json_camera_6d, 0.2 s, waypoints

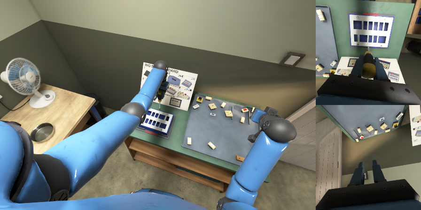R 459 38 638, 38 -18 91, -87 -39 29, 26. L 14 -62 920, 0 60 80, -89 -37 27, 30. Base. Camera 945, 0 -60 -80
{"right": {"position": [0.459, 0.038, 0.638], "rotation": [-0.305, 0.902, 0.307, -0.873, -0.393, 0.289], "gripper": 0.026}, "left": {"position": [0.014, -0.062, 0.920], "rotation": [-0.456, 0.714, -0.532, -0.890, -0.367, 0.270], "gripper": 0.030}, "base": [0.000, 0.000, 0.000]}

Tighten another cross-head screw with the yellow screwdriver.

{"right": {"position": [0.459, 0.038, 0.638], "rotation": [-0.304, 0.902, 0.307, -0.873, -0.393, 0.289], "gripper": 0.026}, "left": {"position": [-0.001, -0.066, 0.923], "rotation": [-0.006, 0.801, -0.598, -1.000, -0.006, 0.001], "gripper": 0.000}, "base": [0.000, 0.000, 0.000]}
